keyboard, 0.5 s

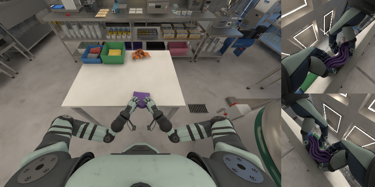R 33 578 308, -37 66 65, -32 -75 58, 37, tips 13 11 105, 18 60 106, 3 61 106, -10 58 102. L -22 577 306, 37 66 65, -32 75 -58, 29, tips 13 -17 104, 18 -57 105, 4 -59 105, -10 -66 103. Base. Head 0 56. Camera 1409, 0 83 56, 100 0 0

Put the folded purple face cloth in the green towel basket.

R> d1 f4 s3 x20 thumb 0 9 0 index 0 -9 0 middle 0 -9 0 ring 0 -7 0 L> a2 f4 s3 x14 thumb 0 -5 0 index 0 7 0 middle 0 7 0 ring 0 9 0
